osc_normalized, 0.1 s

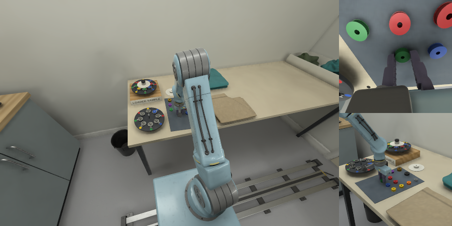R 546 -18 22, 1 0 -100, -1 -100 0, 24. Camera 17 167 639, 65 -15 -74, -23 -97 0

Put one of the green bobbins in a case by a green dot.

[0.000, 0.000, 0.025, 0.000, 0.000, 0.000, 1.00]
